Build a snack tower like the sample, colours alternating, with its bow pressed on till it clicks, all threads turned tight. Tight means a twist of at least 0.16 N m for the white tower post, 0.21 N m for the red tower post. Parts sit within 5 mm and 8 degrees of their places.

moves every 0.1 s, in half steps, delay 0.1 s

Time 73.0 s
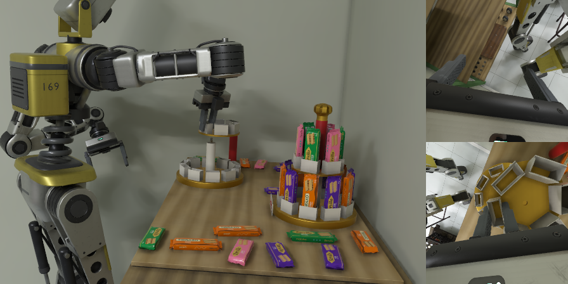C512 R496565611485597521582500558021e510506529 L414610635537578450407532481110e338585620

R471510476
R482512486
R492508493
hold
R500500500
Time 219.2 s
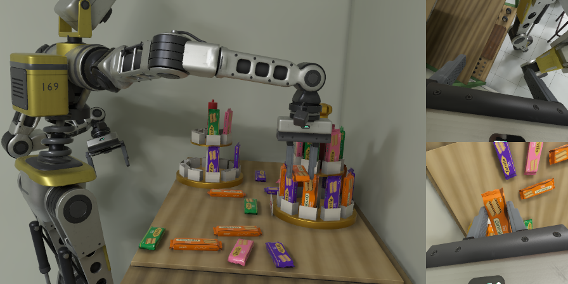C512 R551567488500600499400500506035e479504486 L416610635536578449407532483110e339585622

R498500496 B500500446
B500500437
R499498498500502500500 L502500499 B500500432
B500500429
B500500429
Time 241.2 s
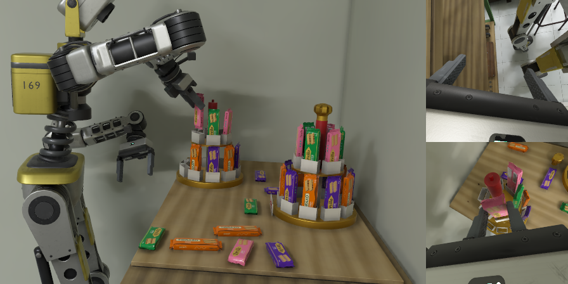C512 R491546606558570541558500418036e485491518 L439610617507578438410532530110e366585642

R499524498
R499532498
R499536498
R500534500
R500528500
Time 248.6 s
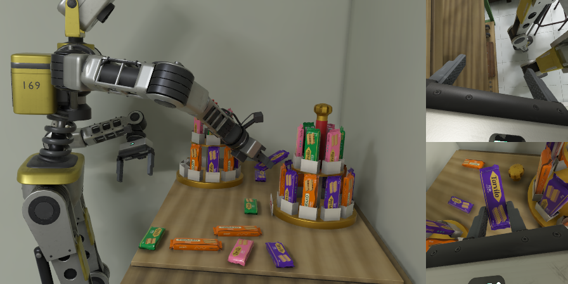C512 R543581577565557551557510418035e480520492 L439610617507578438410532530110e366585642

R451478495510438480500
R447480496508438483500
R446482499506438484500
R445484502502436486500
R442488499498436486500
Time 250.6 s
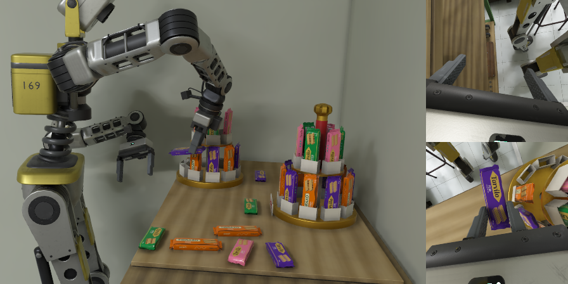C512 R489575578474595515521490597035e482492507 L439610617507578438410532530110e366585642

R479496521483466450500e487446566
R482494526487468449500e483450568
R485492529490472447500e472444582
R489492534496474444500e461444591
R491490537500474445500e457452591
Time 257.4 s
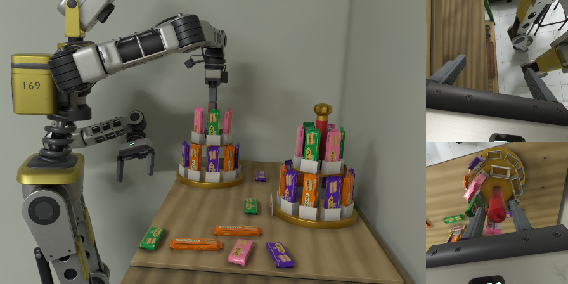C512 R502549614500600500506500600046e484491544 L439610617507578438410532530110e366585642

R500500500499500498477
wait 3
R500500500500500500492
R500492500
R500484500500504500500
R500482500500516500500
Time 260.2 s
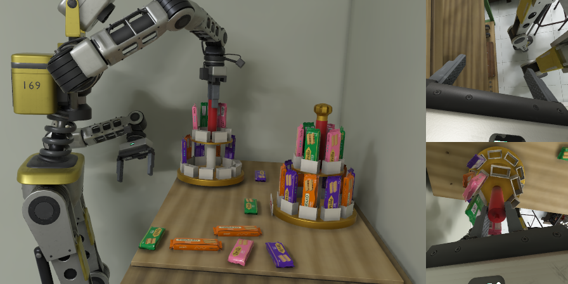C512 R502546614500600499525499403029e475477549 L439610617507578438410532530110e366585642

R500494500501538497500
R497502499500520500500
R497508499
R497506499
hold
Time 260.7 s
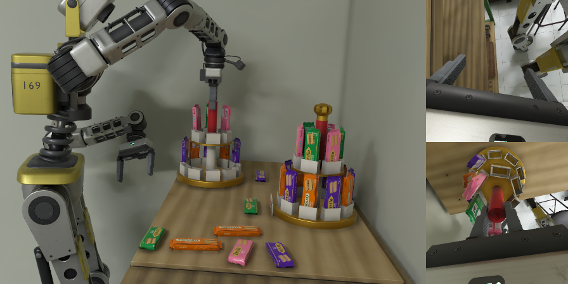C512 R502548614499600499494499400029e474476550 L439610617507578438410532530110e366585642

R500496500
hold
hold
hold
hold
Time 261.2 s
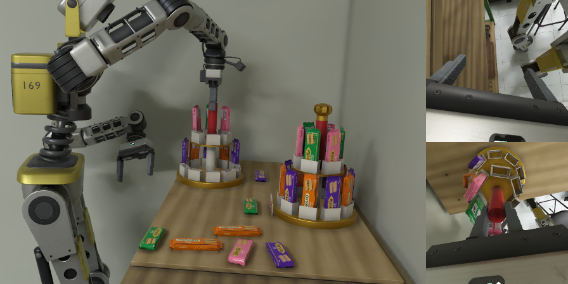C512 R502548614499600500494500400029e474476550 L439610617507578438410532530110e366585642

R500502500499502498517
hold
hold
R500502500500500500500
R500496500
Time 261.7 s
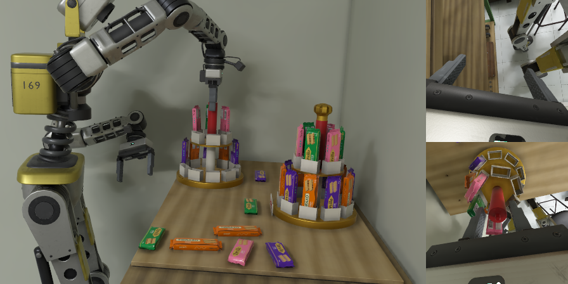C512 R502549614500600500493500400046e474476550 L439610617507578438410532530110e366585642

R499480498
R504460500502496499500e490484498
R525448506506482495500e493488494
R549454510514464491500e506502488
R569484514520448486500
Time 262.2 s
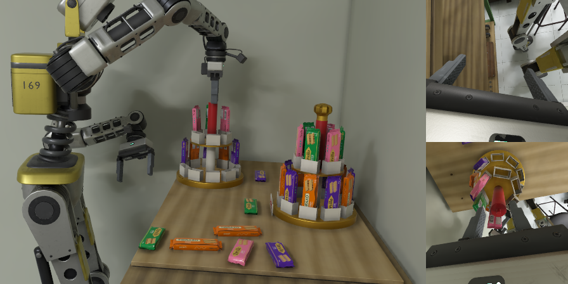C512 R505541614502600502499502400046e473474549 L439610617507578438410532530110e366585642

R577518519525436482500
R574542520527430478500
R566558517526432476500
R558570515526434476500
R552580511526436475500
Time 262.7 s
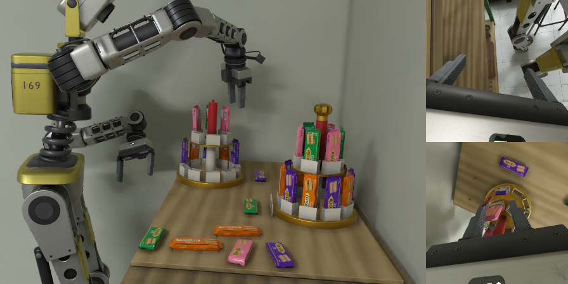C512 R524546619510596528556518419046e481485542 L439610617507578438410532530110e366585642

R547590506526440475500
R544596504526446475500
R544602499526450475500
R542602496526454475500
R540602492526458475500
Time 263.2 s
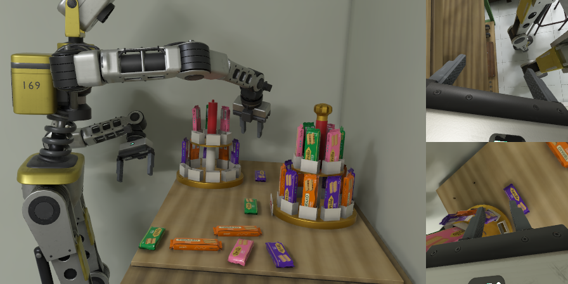C512 R537571620508583555593514465046e489511534 L439610617507578438410532530110e366585642

R536592492522466476500
R525570492514478482500
R515542495508486489500
R507518497
R502504499501498497500
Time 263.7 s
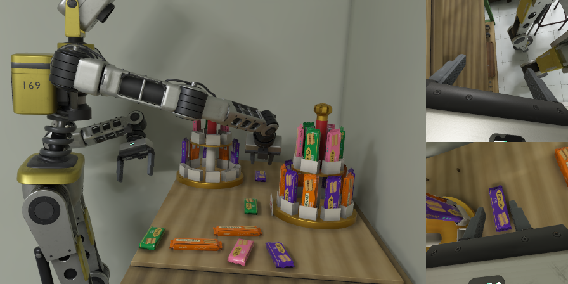C512 R545592618505571570600501492046e487535538 L439610617507578438410532530110e366585642

hold
hold
hold
hold
hold
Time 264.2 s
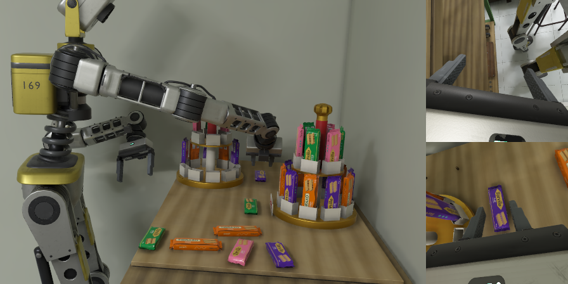C512 R545593618505571570600500493046e487535538 L439610617507578438410532530110e366585642

hold
R499512498
R497526499
R497538499
R498542501
R500538500
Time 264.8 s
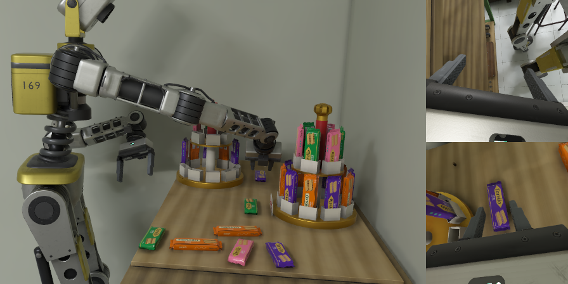C512 R545598618505571570600500493046e486538540 L439610617507578438410532530110e366585642

R500528500
R500516500
R500506500
hold
hold
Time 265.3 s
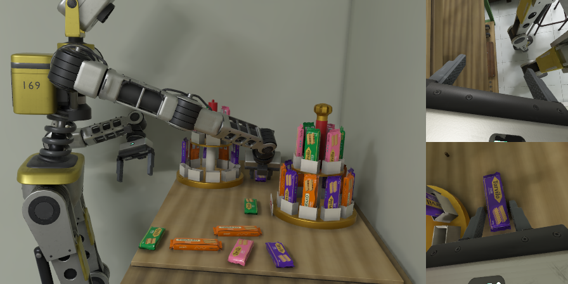C512 R545604618505571570600500493046e483542545 L439610617507578438410532530110e366585642

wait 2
R500500500500500500497
R500500500501500502496
R500500500501500502497
R498500501500500500500
R500500500500500500497
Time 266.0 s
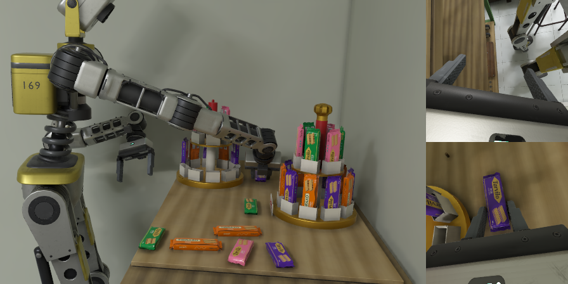C512 R545604618504571571600500493040e483542546 L439610617507578438410532530110e366585642

hold
R500500500500500500497
hold
hold
hold
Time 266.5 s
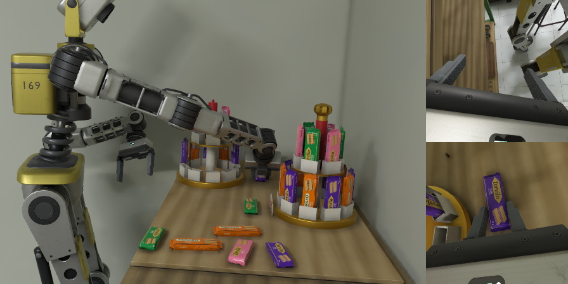C512 R545604618505571571600500493035e483542545 L439610617507578438410532530110e366585642

R500490500
R500472500
R497450495496508511500
R494436483490520529500
R487438473484534545500
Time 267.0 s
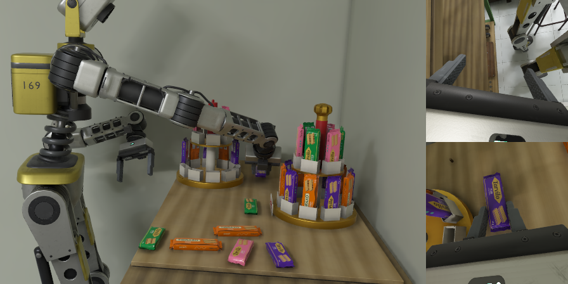C512 R545598617504572570600503491035e485538540 L439610617507578438410532530110e366585642

R482456467480546556500
R478468464479552563500
R475472465477556564500e505456496
R473470466476558562500
R469468468477560559500
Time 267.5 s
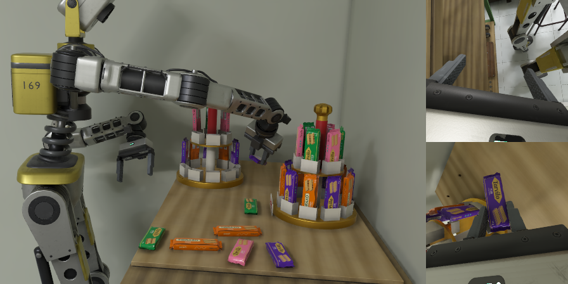C512 R540586609490582557573544448035e489525535 L439610617507578438410532530110e366585642

R468470469477562559500
R464470471475562560500
R464468475475562560500
R461466479476564558500
R460466481476564558500
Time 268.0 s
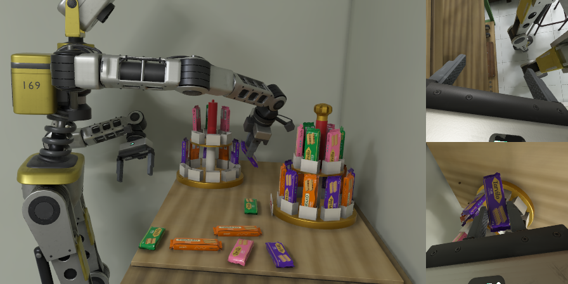C512 R530578601473583549501551414035e490516530 L439610617507578438410532530110e366585642

R461464483477562559500
R461468488477558559500
R463478491477554559500
R471496496483542548500
R484522499490524529500
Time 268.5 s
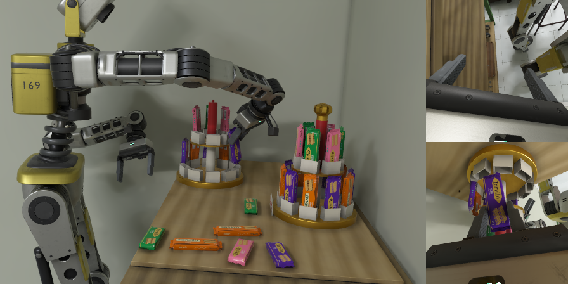C512 R520569597457574551434513426035e489512523 L439610617507578438410532530110e366585642

R493528499495510513500
R496516502
hold
R500500500
hold
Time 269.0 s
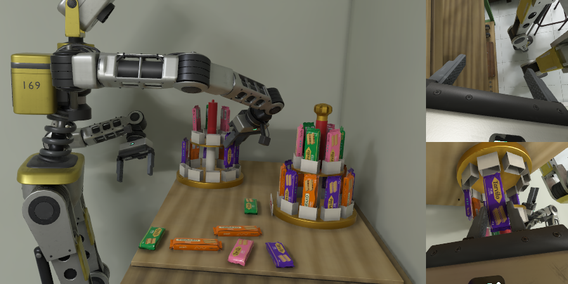C512 R517573596453571553425500434035e489515523 L439610617507578438410532530110e366585642

R502506499
R500516500
R500526500499500498500
R500536500
R500536500
R500532500
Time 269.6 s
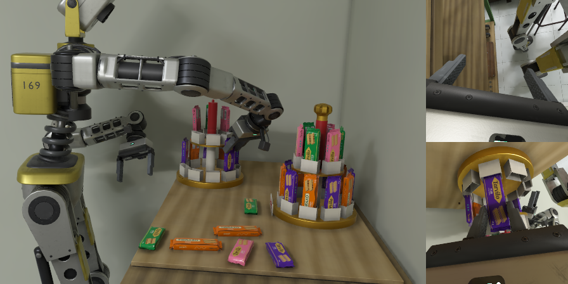C512 R517579596454571553425500434035e489518524 L439610617507578438410532530110e366585642

R500522500
hold
hold
hold
R500500500500500500511
hold
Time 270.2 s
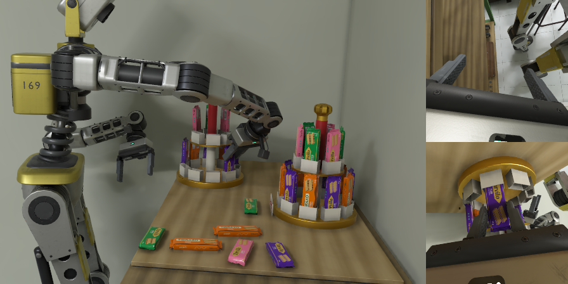C512 R517583596454571553425500434035e489520525 L439610617507578438410532530110e366585642

hold
hold
R504490498
R507474492
R510460475501496497500
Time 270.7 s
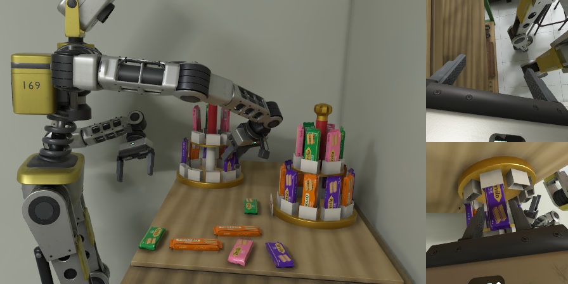C512 R518583596454571553425500434046e489520525 L439610617507578438410532530110e366585642

R514454449498492492500e497458466 Le502500499
R509470421494484483500
R499504394492474475500
R493528382492470473500
R493536377492468475500
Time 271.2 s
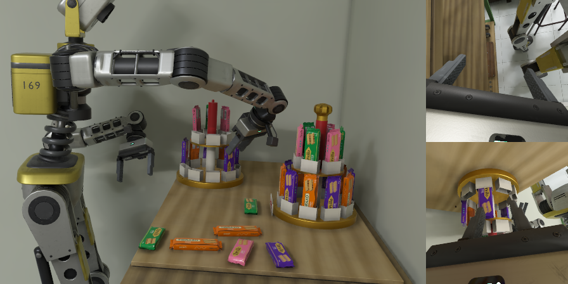C512 R519576579457578545434507425046e488511513 L439610617507578438410532530110e366585642

R495536376491464476500
R497534377489464477500
R502532377488464479500
R505532376490464483500
R510530376489464485500
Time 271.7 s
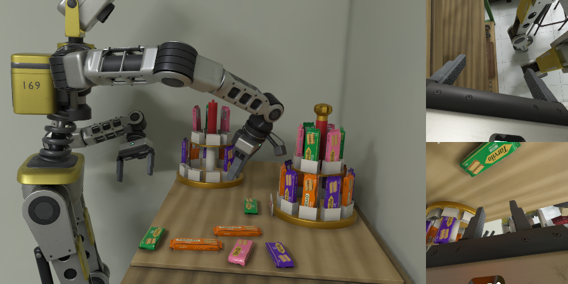C512 R518585545465591524464511407046e481509495 L439610617507578438410532530110e366585642

R512528377487462486500
R518526379488462488500
R522522383489464490500e483518473
R523516403491472491500e491522480
R519512433493480494500e493514490
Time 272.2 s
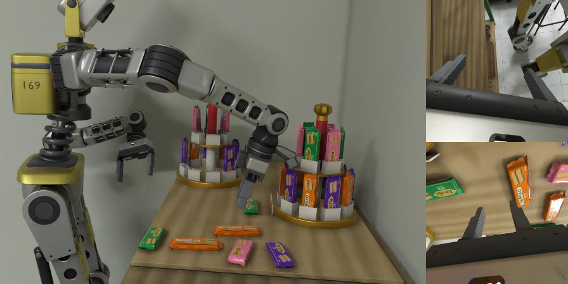C512 R522592512472596503499503400046e476512485 L439610617507578438410532530110e366585642

R511506464496488497500
R505502487
R501500497
hold
hold
hold
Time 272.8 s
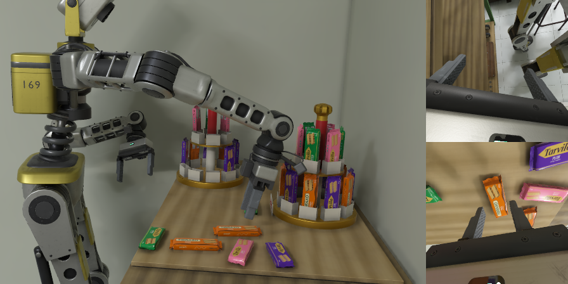C512 R525594502474597498509500400046e475514484 L439610617507578438410532530110e365585642

hold
R499500503
hold
R501500502
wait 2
R499512498
R499526498
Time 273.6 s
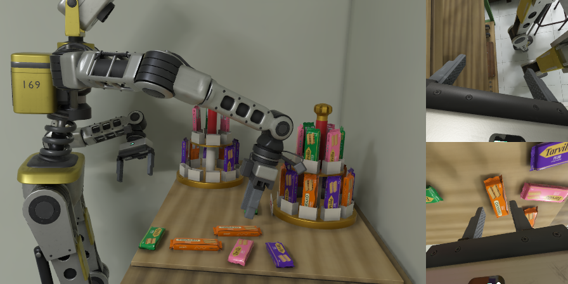C512 R525594502474597498509500400046e475514484 L439610617507578438410532530110e365585642

R499538498498498501500
R499542498
R500538500
R500530500
R498516501
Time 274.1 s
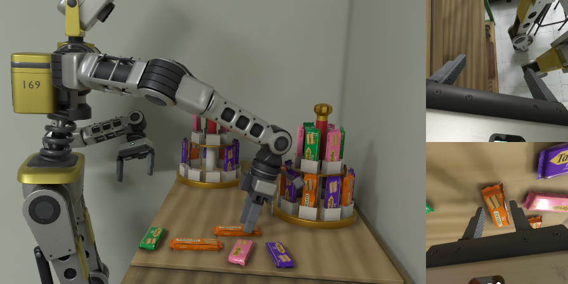C512 R525603502474596497510500401046e476518486 L439610617507578438410532530110e365585642

hold
hold
hold
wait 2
R500500500500500500497
R500500500500500500496
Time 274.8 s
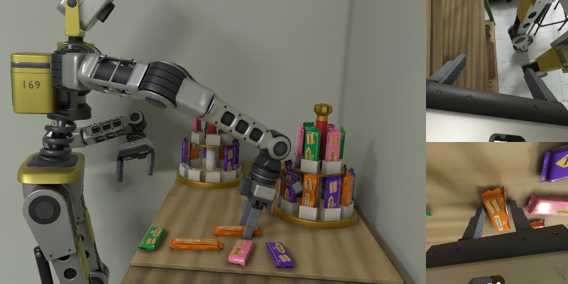C512 R524605502474597497510500401046e477519487 L439610617507578438410532530110e365585642

R500500500500500500497
hold
R500500500500500500497
hold
R500500500500500500497
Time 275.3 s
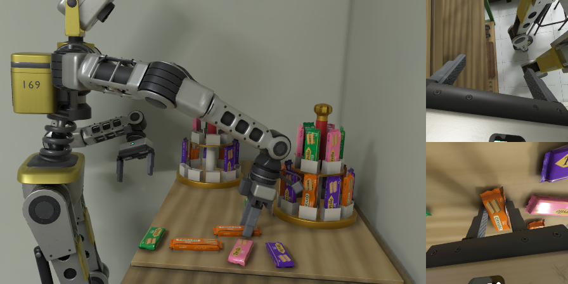C512 R524605502474597497510500401037e477519487 L439610617507578438410532530110e365585642

hold
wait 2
R500492500
R500474500
R500452513507496497500
R497436535518490491500
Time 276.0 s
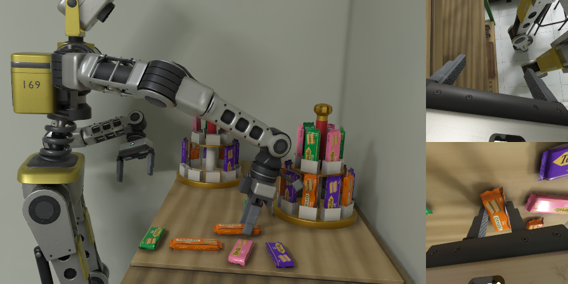C512 R524603502474597497510500401036e476518486 L439610617507578438410532530110e365585642

R493438561531482485500
R490454582539472479500
R487468595544466477500
R486472597545464474500e475500474
R485472598544462472500
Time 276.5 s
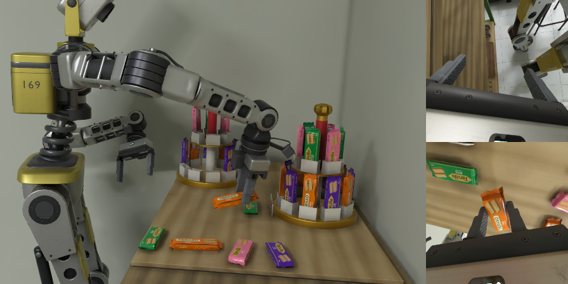C512 R522589520487597522532525409036e468514476 L439610617507578438410532530110e365585642

R485470598544460470500
R482470597544460470500
R481470595543460469500
R479468596542460467500
R478468594542460467500
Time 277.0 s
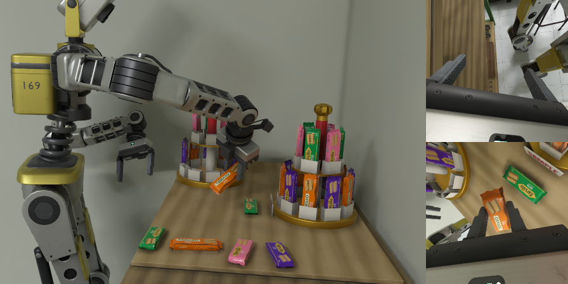C512 R518581547498582557571541443036e464517472 L439610617507578438410532530110e366585642

R476468593543462464500
R473468592543462464500
R473468592543464464500e516534519
R471468593543468464500
R470474590543474464500
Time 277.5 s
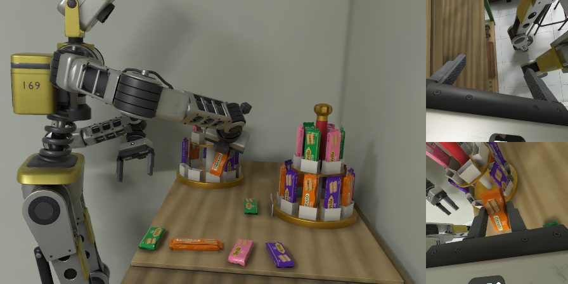C512 R511572573496555584596526488036e466525475 L439610617507578438410532530110e366585642

R467486584544478466500
R474504566535484475500
R488524535518492487500
R496526511508498494500
R498514501
